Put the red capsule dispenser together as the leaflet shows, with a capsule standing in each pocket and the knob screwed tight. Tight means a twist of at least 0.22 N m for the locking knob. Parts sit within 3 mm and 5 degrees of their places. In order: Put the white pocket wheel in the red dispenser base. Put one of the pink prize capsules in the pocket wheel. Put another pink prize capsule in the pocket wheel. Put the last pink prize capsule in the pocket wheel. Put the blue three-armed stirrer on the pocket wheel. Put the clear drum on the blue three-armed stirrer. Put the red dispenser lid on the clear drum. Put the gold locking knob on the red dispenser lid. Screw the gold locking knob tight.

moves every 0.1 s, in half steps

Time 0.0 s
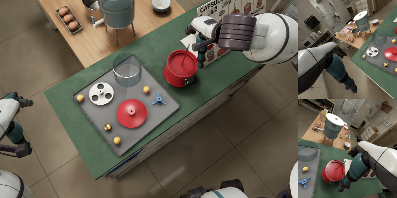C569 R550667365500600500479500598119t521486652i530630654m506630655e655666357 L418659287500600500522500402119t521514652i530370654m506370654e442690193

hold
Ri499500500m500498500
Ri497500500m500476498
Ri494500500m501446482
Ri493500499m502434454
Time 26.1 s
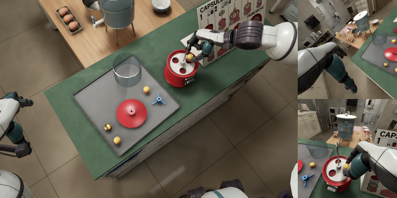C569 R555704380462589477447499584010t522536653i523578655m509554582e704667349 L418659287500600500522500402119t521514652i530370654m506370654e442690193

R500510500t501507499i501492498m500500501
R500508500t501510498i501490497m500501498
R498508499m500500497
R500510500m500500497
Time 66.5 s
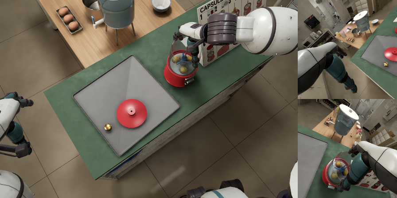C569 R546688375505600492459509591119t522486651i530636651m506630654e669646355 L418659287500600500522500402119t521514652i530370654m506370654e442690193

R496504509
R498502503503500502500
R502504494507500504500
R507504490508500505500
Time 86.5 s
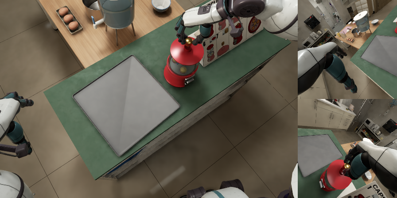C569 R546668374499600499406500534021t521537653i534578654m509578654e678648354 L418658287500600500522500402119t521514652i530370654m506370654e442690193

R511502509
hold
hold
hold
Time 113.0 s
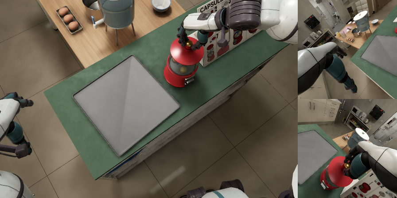C569 R547675374500600499424500565021t522538653i534578654m509579655e683628348 L418659287500600500522500402119t521513652i530370654m506370654e443689192

R500502500501582498500t500508498m500494498e455490504
R500502500501588498500t500507498
R499502497502596497500t500506498i500497499
R498502499502602497500e400446485
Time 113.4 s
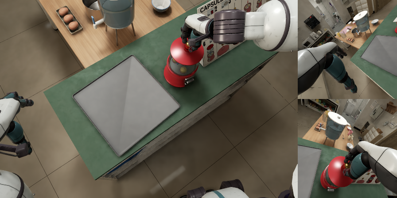C569 R547675374499600499483501598022t521537653i534579654m509579655e671623348 L418659287500600500522500402119t521514652i530370654m506370654e443689192

R498502499502606497500t500507498
R498502499501608496500t501510498i499496499m500493498e383468481
R498502499501610496500t501511498i499495499e380478479
R498500499501610496500t501512497m499493497e382466465
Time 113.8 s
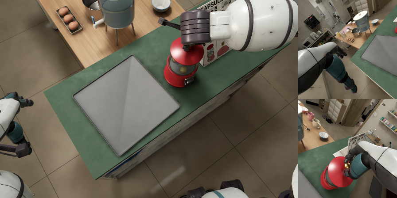C569 R546675374498600500559501580021t521537653i534578654m509578655e648616344 L418659287500600499522500402119t521514652i530370654m506370654e443689192

R498502499499608494500t501511497i499496499e387456454
R499500497499586494500t501510498i499497499m500494498e410460455
R498500499501558496500t501509498
R499500497499532497500
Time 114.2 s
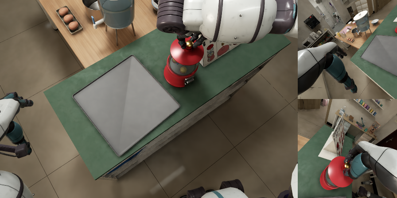C569 R546675374500600500593500536021t522537653i534578654m509579655e630609337 L418659287500600500522500402119t521514652i530370654m506370654e443689192

Rt500508498e486500496
Rm499494498
R499500497500500500500t500507498i499497499m499495498
hold
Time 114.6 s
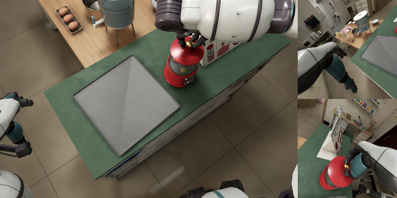C569 R546675374500600500594500533021t522537653i534579654m509579655e628609336 L418659287500600500522500402119t521514652i530370654m506370654e443689192

Rt500506498
R499500497500498500500t500503500i500499500m500498500
R499500497500496500500t500500501i501500500m500501500
R499500497500476500500t500499500i500501500
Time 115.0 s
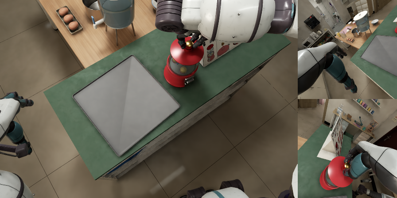C569 R546675374500600500593500537023t522536654i534579654m509580655e628609336 L418659287500600500522500402119t521514652i530370654m506370654e443689192

R501500498500450500500m500501500
R503500499499424502500t500499500i499501500m500501500e563480506
R501500498499404502500t500498500i500502500m500503500
R501500498499394502500t500497500i500503500m500504500e602494517
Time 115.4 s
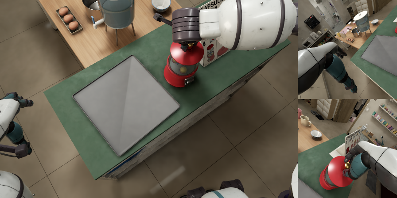C569 R546675374501600500555500583027t522534653i534582655m509582655e641606338 L418659287500600500522500402119t521514652i530370654m506370654e443689192

R503500499499392502500m500503500e616532535
R502500501501392503500
R503502502499392504500
R503500502498396503500e612556523
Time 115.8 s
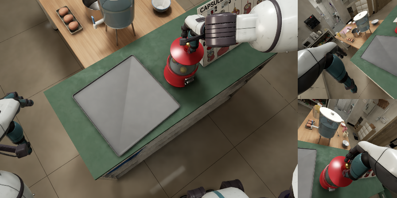C569 R547675374502600500477500597031t522532653i534584654m509584655e665614344 L418659287500600500522500402119t521513652i530370654m506370654e443689192

R504500501498402503500m500500499
R502500501499408504500e577562517
R501500503498416503500
R501500503498420503500
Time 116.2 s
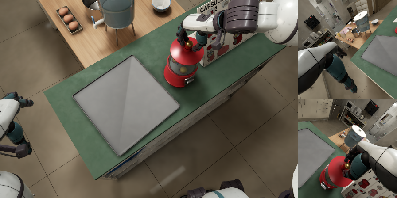C569 R547675374502600501422501562031t522532653i534584655m509584654e680626348 L418659287500600500522500402119t521514652i530370654m506370654e443689192

R501502503496422502500e524568518
R502502504496422502500
R502500504496422502500
R499502504496422502500e472568520
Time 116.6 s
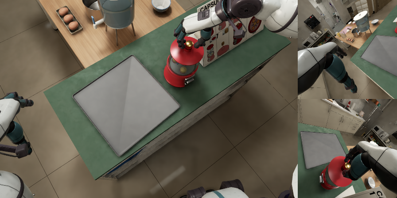C569 R547675374500600501400500508031t522532653i534584654m509584654e682640352 L418659287500600500522500402119t521514652i530370654m506370654e443689192

R498502503497420501500
R499502502497424501500e444546516
R497502501496440499500
R498500499498460499500
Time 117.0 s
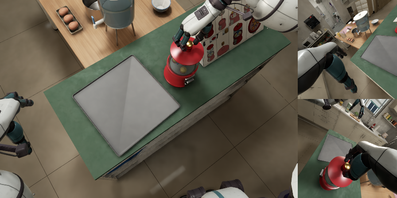C569 R547675375499600500409499459031t522532653i534584654m509584654e673650355 L418659287500600500522500402119t521514652i530370654m506370654e443689192

R500500500498482499500
hold
R502500501498500499500
R500500500
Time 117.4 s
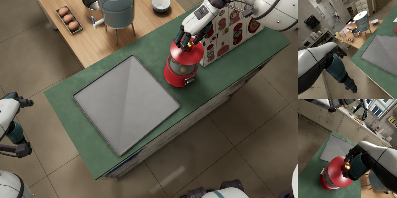C569 R547675375500600500411500455031t522532653i534584654m509584654e670652356 L418659287500600500522500402119t521514652i530370654m506370654e443689192

Rt500503500i500497500m500498500
Rt500505500i500495500m500496500
Rm500496500
Rt500499500i500497500m500496500
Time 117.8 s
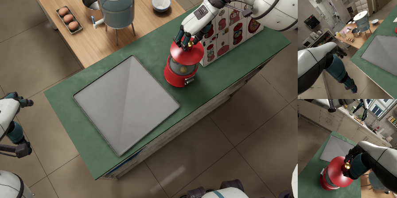C569 R547675375500600500411500455025t522535653i534580655m509580654e670652356 L418659287500600500522500402119t521514652i530370654m506370654e443689192

Rt500504499m500499500
Rt501511497i499496498m500497498
Rt501515496i499494498m500496498
hold
R498498499500512500500t501515496i499493498m500495498
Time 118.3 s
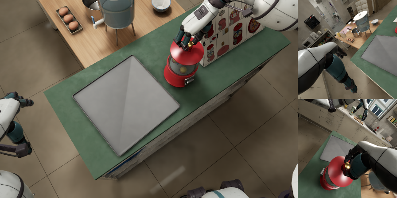C569 R547675375500600500410500456021t522537653i534579654m509579654e670652356 L418659287500600500522500402119t521514652i530370654m506370654e443689192

R499500497500538500500m500494498e537476495
R499500497500560500500t502517496i499492498m500493498
R499498497500572500500t503518495
R500498500502578501500t503519495i499492498
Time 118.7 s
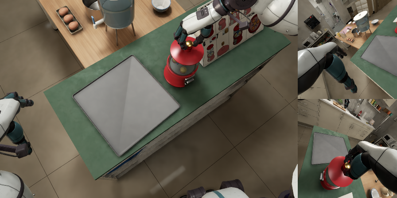C569 R547675374501600499400501500020t520538653i534578654m509579654e679645354 L418659287500600500522500402119t521514652i530370654m506370654e443689192

R499500497502580501500t504517495e539430478
R499500497502578501500t503515496i498493498m499494498
R498500499503578499500t503513496i499494498m499495498
R498500499501580498500t503512497
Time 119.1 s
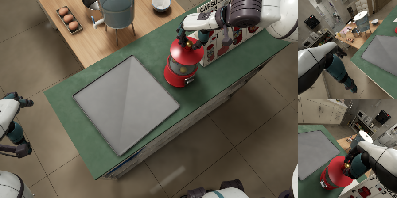C569 R547675374500600499417501556021t520538653i534578654m508579654e683631349 L418659287500600500522500402119t521514652i530370654m506370654e443689192

R498500499501580498500i499494498e471476497
R498500499503582499500e455490504
R498500499503590499500t503512497
R498500499501596498500e415448487
